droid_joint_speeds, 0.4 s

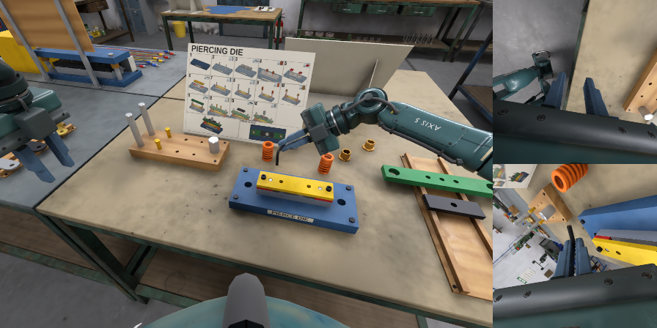R joints 74 42 -78 78 -56 55 -128, 565 -99 124, 12 80 -59, -48 -47 -74, 5. L joints 102 71 -86 113 -80 104 -62, 391 331 212, -1 1 -100, 96 -27 -1, 30. Torso joints 368. Base. Head 0 43. Camera 112 0 481, 73 0 -68, 0 -100 0

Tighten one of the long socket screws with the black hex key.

[-0.17, -0.20, 0.14, -0.09, 0.07, -0.05, -1.01, 1.00, 0.00, 0.00, 0.00, 0.00, 0.00, 0.00, 0.00, 0.73, 0.000, 0.000, 0.000, 0.000, 0.00, 0.00]
